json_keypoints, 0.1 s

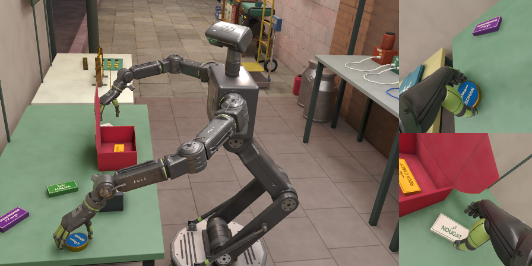R 573 -269 90, 0 0 -100, 86 52 0, 76, tips 15 1 124, 21 92 125, 4 92 125, -12 93 122, -28 94 107. L 612 552 23, -1 1 -100, -97 -25 0, 77, tips 15 -1 125, 21 -93 126, 4 -93 125, -12 -94 122, -28 -94 107. Base. Camera 375 1625 964, -13 -88 -45, -99 11 6
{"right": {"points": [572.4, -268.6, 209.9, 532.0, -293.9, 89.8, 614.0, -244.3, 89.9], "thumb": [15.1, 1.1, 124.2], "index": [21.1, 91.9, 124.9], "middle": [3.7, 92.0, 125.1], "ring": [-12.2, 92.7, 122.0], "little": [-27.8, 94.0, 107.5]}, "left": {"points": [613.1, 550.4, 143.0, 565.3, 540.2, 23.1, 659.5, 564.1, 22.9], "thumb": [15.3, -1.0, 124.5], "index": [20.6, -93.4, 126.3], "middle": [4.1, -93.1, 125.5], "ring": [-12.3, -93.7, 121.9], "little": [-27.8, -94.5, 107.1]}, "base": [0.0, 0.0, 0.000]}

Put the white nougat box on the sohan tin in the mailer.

{"right": {"points": [572.1, -268.8, 210.0, 531.7, -294.0, 89.9, 613.6, -244.5, 90.1], "thumb": [15.3, 2.1, 124.0], "index": [21.1, 91.2, 124.8], "middle": [3.7, 92.2, 125.1], "ring": [-12.2, 92.9, 122.0], "little": [-27.7, 93.9, 107.2]}, "left": {"points": [612.4, 549.5, 135.3, 570.7, 541.0, 15.3, 653.2, 561.9, 15.3], "thumb": [15.3, -4.0, 124.5], "index": [20.6, -85.4, 125.3], "middle": [4.1, -81.1, 125.5], "ring": [-12.3, -82.7, 121.9], "little": [-27.8, -84.5, 109.1]}, "base": [0.2, 0.1, 0.000]}
